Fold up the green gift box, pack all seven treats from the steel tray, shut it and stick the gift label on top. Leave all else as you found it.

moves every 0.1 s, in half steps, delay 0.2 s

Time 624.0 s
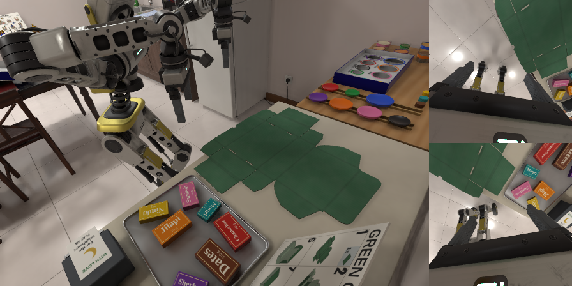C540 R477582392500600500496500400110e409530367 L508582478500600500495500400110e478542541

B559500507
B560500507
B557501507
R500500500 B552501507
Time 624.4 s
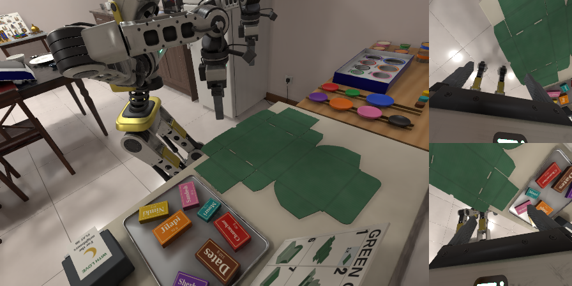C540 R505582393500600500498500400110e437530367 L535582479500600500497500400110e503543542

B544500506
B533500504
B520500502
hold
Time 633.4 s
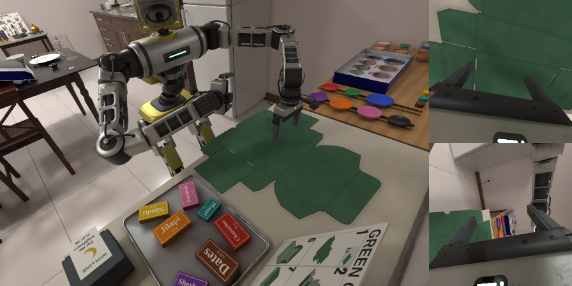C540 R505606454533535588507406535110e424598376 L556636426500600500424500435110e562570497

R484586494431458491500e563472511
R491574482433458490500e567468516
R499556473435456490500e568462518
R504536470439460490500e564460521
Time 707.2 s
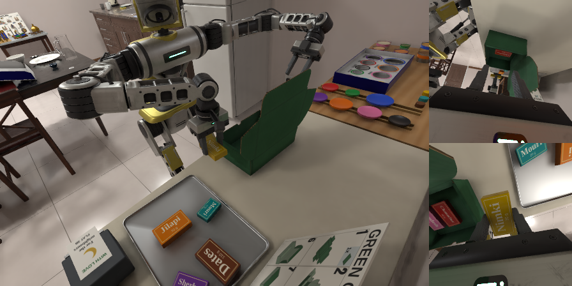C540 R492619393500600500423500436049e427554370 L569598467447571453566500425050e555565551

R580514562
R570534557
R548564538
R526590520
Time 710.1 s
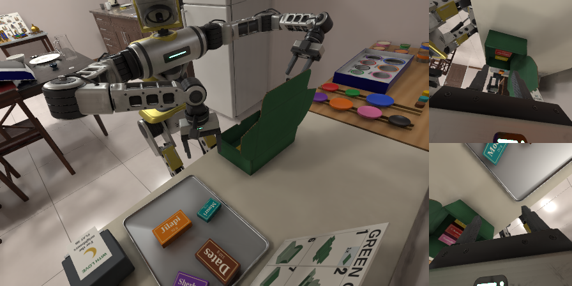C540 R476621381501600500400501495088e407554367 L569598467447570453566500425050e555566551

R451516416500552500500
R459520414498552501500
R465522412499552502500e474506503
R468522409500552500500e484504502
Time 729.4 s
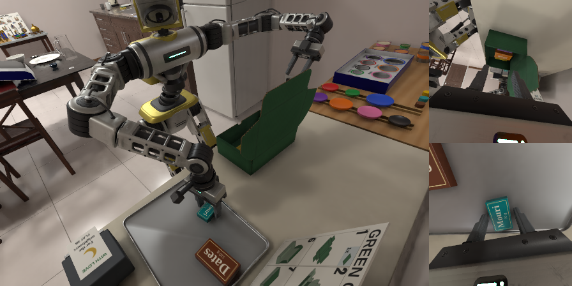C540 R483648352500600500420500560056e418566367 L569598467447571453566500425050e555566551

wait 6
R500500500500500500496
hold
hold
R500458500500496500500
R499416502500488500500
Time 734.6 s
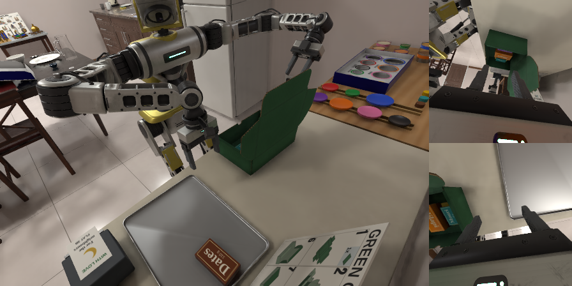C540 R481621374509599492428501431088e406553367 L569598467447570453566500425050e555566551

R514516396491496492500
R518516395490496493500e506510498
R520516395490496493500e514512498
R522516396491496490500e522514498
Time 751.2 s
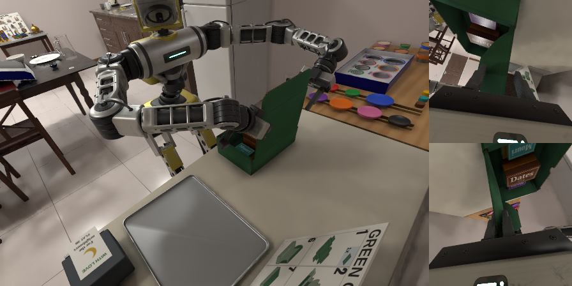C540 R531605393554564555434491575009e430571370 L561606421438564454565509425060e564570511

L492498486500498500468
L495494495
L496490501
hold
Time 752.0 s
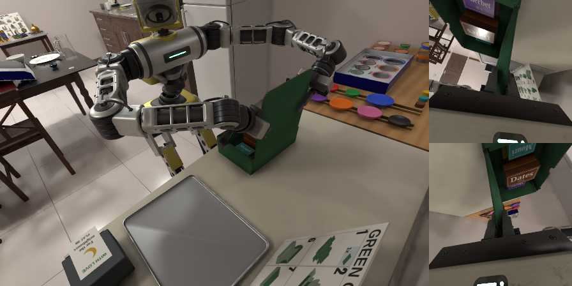C540 R531605394554564555434491575009e430571370 L557605417438564454565509425010e564569509

L499498498500498500500
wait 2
R497494503500502500531 L500498500
R491482507498502501540
R487450506497502503540
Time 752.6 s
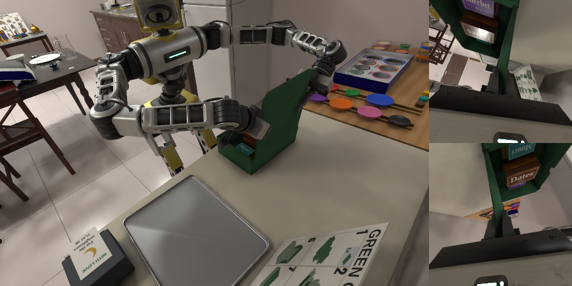C540 R531605394554564555434491575009e429571370 L557605417438564455565509424009e564569508

R487420499497500505540
R492404500495500505540
R500406508495500505526e515438508
R520416526495498505500e532440518
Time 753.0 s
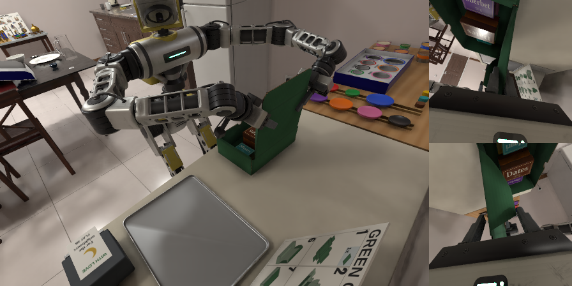C540 R529592394552566554435491575094e428562369 L557605417438564455565509425009e564569509

R539428541495498505500
R552438550495498505500
R557446554495500505500
R560454558495500505500
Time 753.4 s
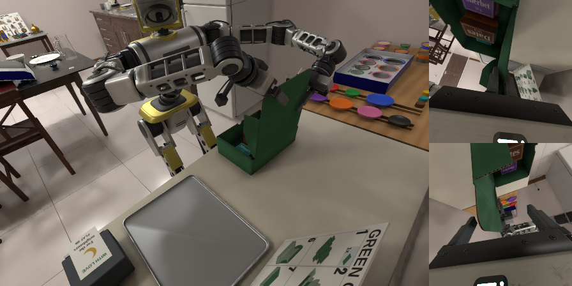C540 R534574401549571551434491575110e439550375 L557605417438564454565509425009e564569509

R559468560493500504500
R549506563493500504500
R533542563495500505500
R499536556
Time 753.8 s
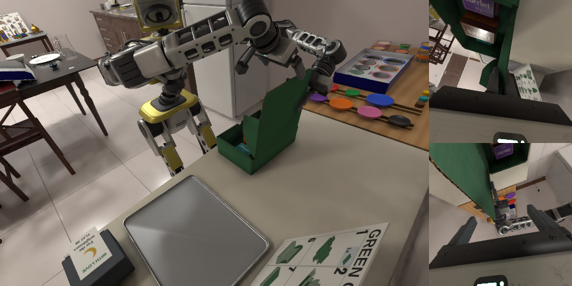C540 R547566414545575548434491575110e454544387 L557605417438564454565509425009e564569509

R469514551
R457510546499500498500
R459522545
R466536541e479498485
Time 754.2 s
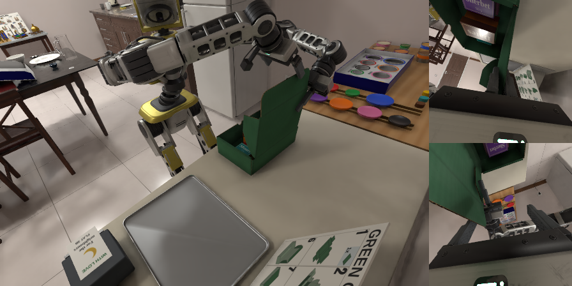C540 R546572426545576547435492576110e451544385 L557605417438564455564509424010e564569509

R472546533
R480552524
R485554515 L504498499501496502508
R493546506 L505496511
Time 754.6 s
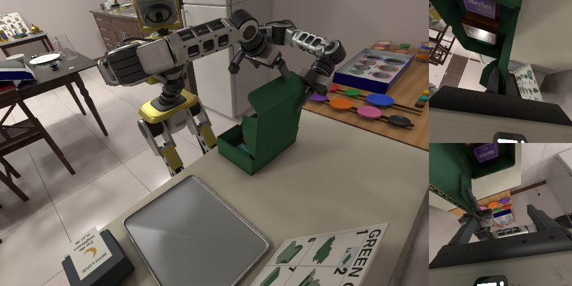C540 R539579433546576546435493576110e447545382 L557605417438564455564508424010e564569509

R497536503 L512496526501498502539
R500524500 L532500545
L550502559
L560506549e498496523
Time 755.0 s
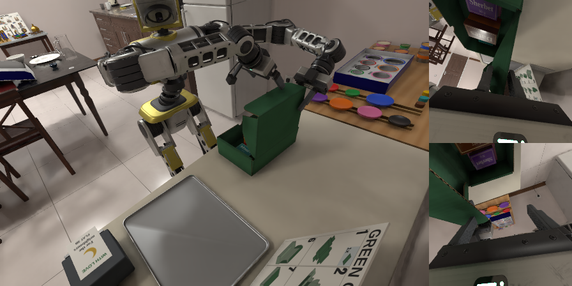C540 R538587435545576547435492575110e447547380 L559604421438564454565509425051e564569513

L558512527500500500540
L557514490500500500540
L556518457500500500515
L541518438
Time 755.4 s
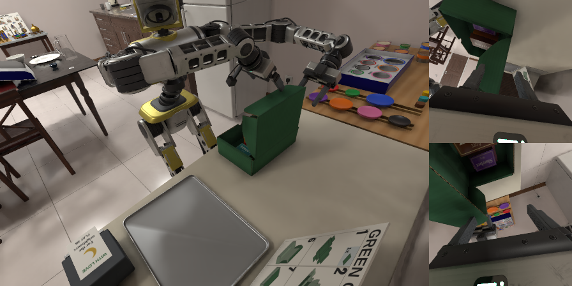C540 R538587435545576547435492575110e447548381 L572606429438564454566509425091e564569511

L522516431
L492510429
L453502428
R491510511498500501500 L434498450504498501500
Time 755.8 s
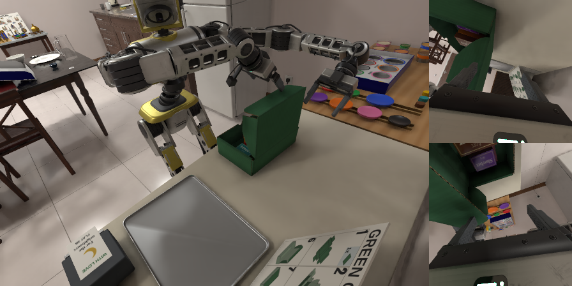C540 R538587435545576547435492575110e447548381 L578609414438563454565509425095e559571489

R469522536495500495500 L445502497511498509500
R453536555490500493500 L459510532519500517500
R447550561487500491500 L464520541527500523500
R448560558487500489500 L463528540530500527500
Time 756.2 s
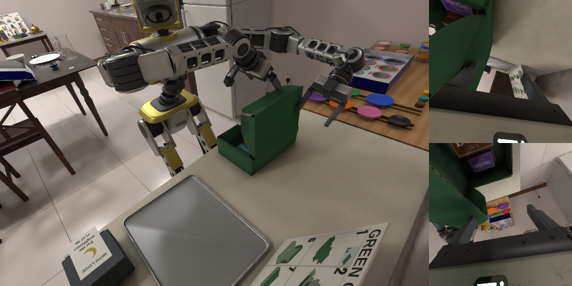C540 R532591442548577543435499576110e445544380 L566610411434563459565519426095e561572493

R451570555487500489500 L463536540531500529500
R455578548487498491500 L465540539531500529500
R462580540489498491500 L469540536530500527500
R473578530490500493500 L475540530525500522500e495518491
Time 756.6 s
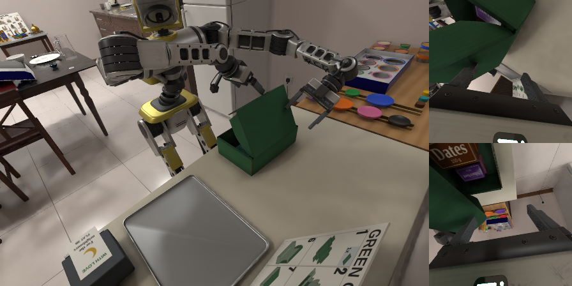C540 R522603453554576535435512575110e447536385 L559616419423557471559546433095e560576494

R484576517492502494500 L481536522519500515500e496516493
R495566505494502493500 L486528516
R503556497495502495500 L490518509497500497500
R508544491495502495500 L495512505489502491500
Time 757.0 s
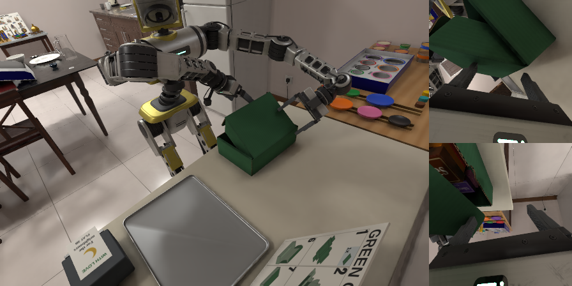C540 R517620459559575530435521573110e453550384 L554624425415550480551564443095e560580494

R508536491495502495500e509528502 L496510507488502489500
R506530492495502497500e507522502 L495510505489502491500
R506528492495502497500 L495508505489502491500
R505524495496502499500 L497506505493500491500
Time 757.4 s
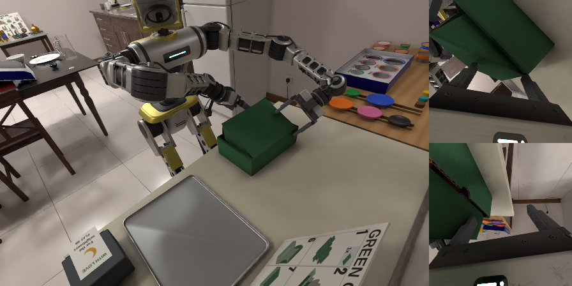C540 R517629458562573528436527572110e455558384 L553626426419553476555555438096e561580500

R505512495 L497504503
L499502502
hold
hold
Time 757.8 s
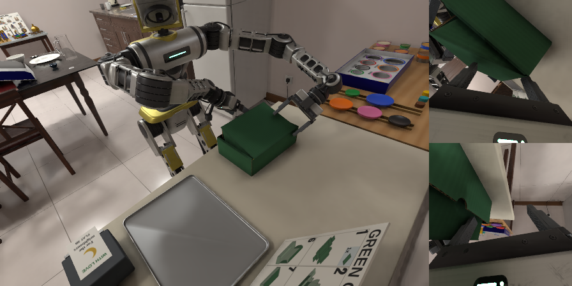C540 R517633459563573526437529572110e456562385 L553627426422556473558550435096e562579503

R480472497501504516500 L501504498497504497500
R453446497504506536500 L503506495492504494500
R439452469504506543500e466380505 L501508498488502489500
R438468437505506540500e436416479 L501514502485502484500
R438472422505506532500e417466455 L499514502481500483500
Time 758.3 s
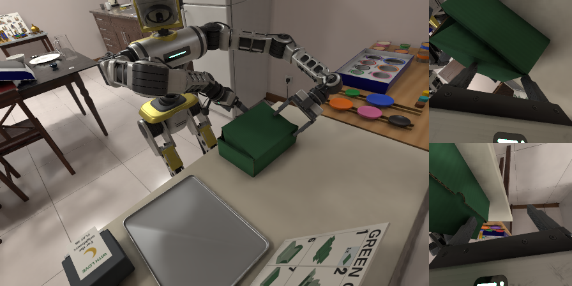C540 R508626456547585526434514574110e453545386 L553628426423558471558544432095e562579504

R436474421504504522500e405484450 L498514501478500481500
R438476420503500512500e396488455 L501514502481500483500
R441476417501500504460 L501512502483500484500
R446478412500500500460 L501510502486500487500
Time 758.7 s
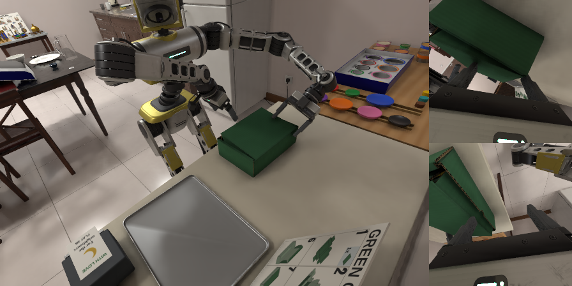C540 R496621441533590527436501577110e432539376 L552630426430562464562528427095e563580511

R451482408500500500460 L500506500489500491500
R457484406501500502460
R460486403501500502467 L502502499499500496500
R459486401e403524503 L505472496498500494500
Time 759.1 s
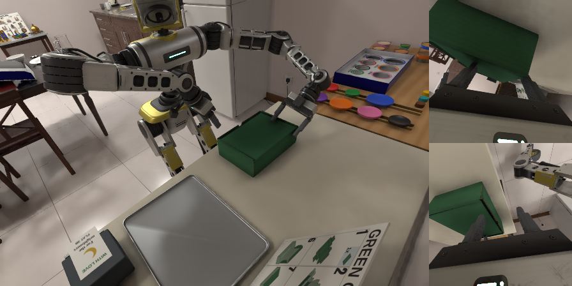C540 R484617422532591527436500577054e406543370 L552631426435563458564516425095e563580515

R459486401e411522509 L506440500496500493460
R460486403e424524511 L498434523494500487460
R462488411e437522512 L490452551495500483460
R478490444 L483464565493500483475
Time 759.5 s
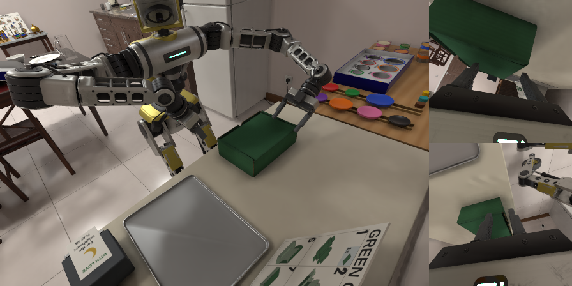C540 R475615400532591528436499577035e387549371 L553623427438565457565512425059e564575520

L482474568494502485500
R501498498 L489486543497502490500
hold
hold
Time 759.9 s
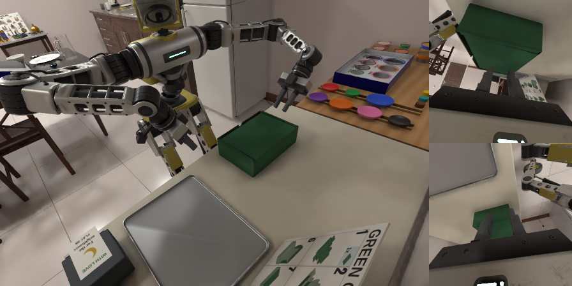C540 R471613390532591528436499577035e382551372 L550616441446571454565500424030e561570536

hold
hold
hold
hold
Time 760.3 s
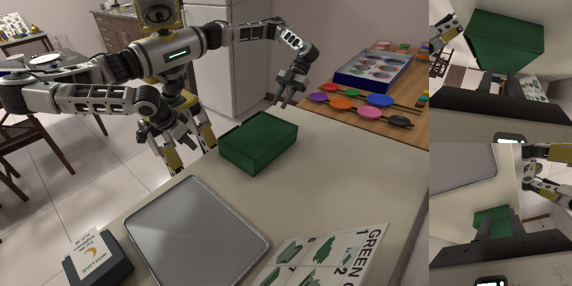C540 R471613390532591528436499577035e382551372 L549615441446571454565500424030e561570536

R502498499
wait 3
B496500500
B484500500
B468500500
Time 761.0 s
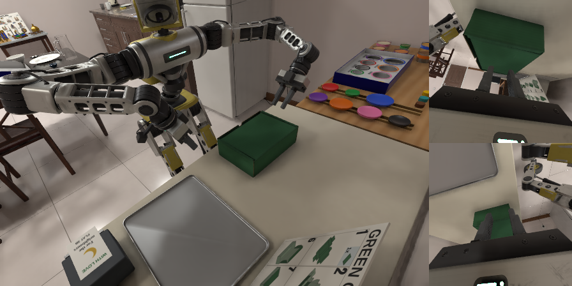C540 R471613390532591528436499577035e382550372 L549616441446571454565500424030e561570536

B455500500
R497498503 B450500500
B455500500
B466500500
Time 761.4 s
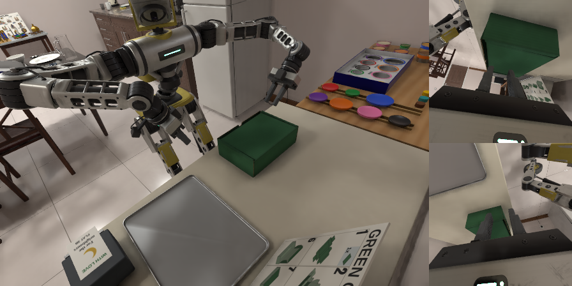C540 R461613402532591528436499577035e370550385 L539615452446571454565500424030e549570549

B482500500
hold
hold
hold
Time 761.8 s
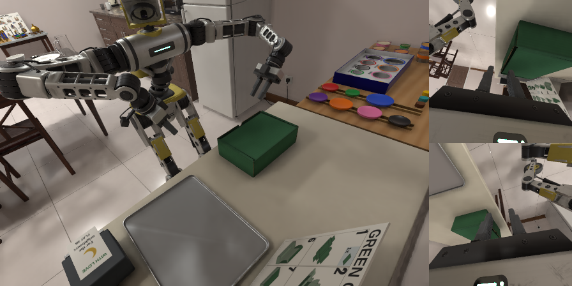C540 R452613412532591527436500577035e364550393 L530615462446571454565500424030e542570556

hold
hold
hold
R479502462500500500511
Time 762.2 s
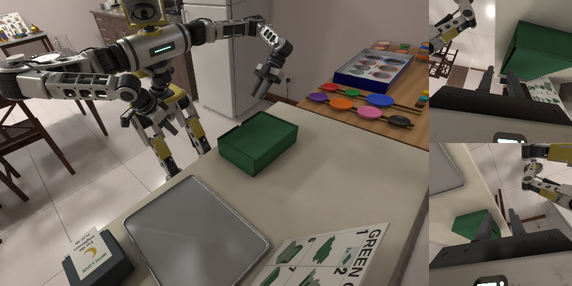C540 R453613411532591528436499577035e364550392 L531615461446571454565500424030e543570556

R458504425
R449504410491502496500
R450504412481502493500
R452504412474502491500
